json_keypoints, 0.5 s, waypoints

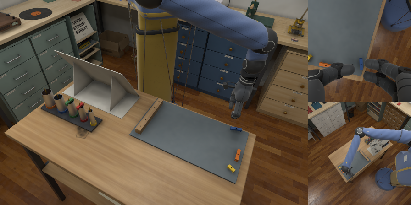R 769 92 140, 0 0 -100, -83 56 0, 18, tips 0 -22 158, 15 19 160, -15 19 160. Base. Camera 1317 -474 853, -68 22 -70, 28 96 3
{"arm": {"points": [769.2, 92.4, 260.3, 784.8, 81.4, 140.3, 753.0, 102.9, 140.3], "thumb": [0.0, -21.6, 158.4], "index": [15.2, 19.3, 160.3], "middle": [-15.2, 19.3, 160.1]}, "base": [0.0, 0.0, 0.000]}

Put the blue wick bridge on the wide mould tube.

{"arm": {"points": [782.8, 132.3, 184.6, 799.3, 123.7, 64.6, 766.5, 141.8, 64.7], "thumb": [0.0, -21.9, 158.4], "index": [15.2, 18.5, 160.2], "middle": [-15.2, 18.5, 160.1]}}
